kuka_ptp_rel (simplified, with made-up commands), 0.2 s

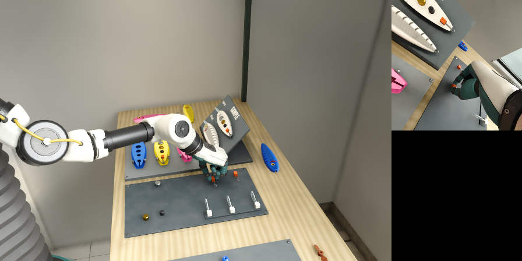R joints 19 33 58 10 -49 36, 477 -585 17, 0 0 -100, 72 -69 0, 0, tips 15 35 125, 16 56 126, 7 43 74, -10 40 66, -21 39 59. Torso joints 430. Base. Camera -148 -978 646, 69 49 -53, 56 -83 -4

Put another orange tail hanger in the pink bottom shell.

PTP_REL {A1 -0.35, A2 0.36, A3 1.22, A4 0.29, A5 -0.91, A6 0.17}
GRIP(0.3)
SET_thumb({thumb_x 0.5, thumb_y 2.1, thumb_z -0.9})
SET_index({index_x 0.1, index_y -1.5, index_z -0.5})
SET_middle({middle_x 0.0, middle_y 0.0, middle_z -1.6})
SET_ring({ring_x 0.0, ring_y 0.0, ring_z -1.0})
SET_little({little_x 0.4, little_y 0.0, little_z -1.5})
